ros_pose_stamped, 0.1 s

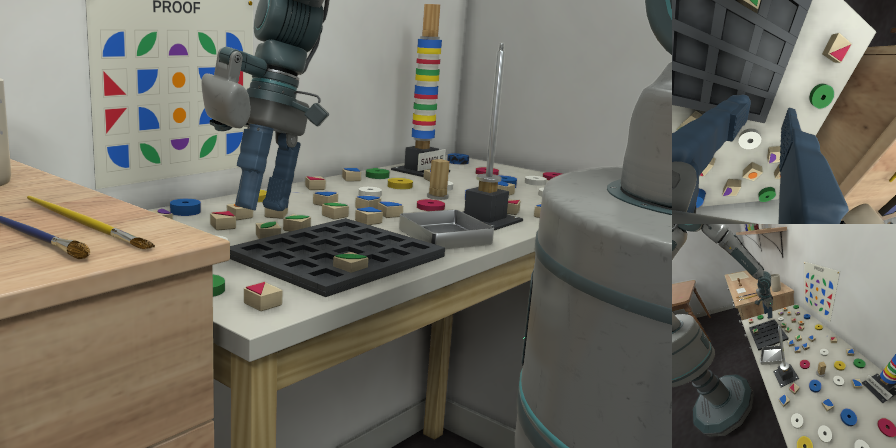R 598 -23 94, 0 29 -96, 3 96 29, 43. Base. Camera -76 704 348, 56 -78 -28, -80 -60 4
pose: {position: {x: 0.5983, y: -0.0234, z: 0.0940}, orientation: {x: -0.016, y: -0.989, z: -0.147, w: 0.000}}
gripper: {position: 0.0425}
base: {forward: 0.0000, left: 0.0000, turn_left: 0.000}

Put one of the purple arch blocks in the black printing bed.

pose: {position: {x: 0.6518, y: -0.0043, z: 0.0915}, orientation: {x: 0.011, y: -0.989, z: -0.147, w: 0.001}}
